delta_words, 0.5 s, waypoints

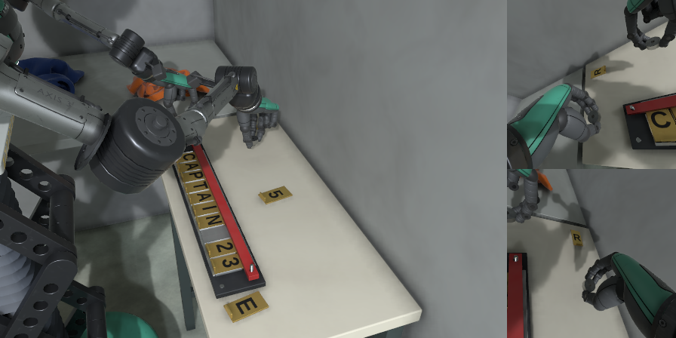R -4 547 907, 1 100 2, 39 -3 92, 19, tips 15 31 124, 24 65 125, 6 64 125, -10 40 59, -21 41 54. L -175 546 1012, 2 100 1, -79 2 -61, 18, tips 15 -30 124, 24 -63 126, 6 -64 125, -9 -40 59, -21 -41 54. Camera 608, 0 57 82, 100 0 0

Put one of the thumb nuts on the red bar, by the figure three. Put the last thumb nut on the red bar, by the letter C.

R up 2 near 115 ccw 18 close 15t501515496i499494498m500494497r499501497l500501497 L right 35 down 3 near 66 ccw 11 close 14t501485496i499508497m500506498r499499498l500499498
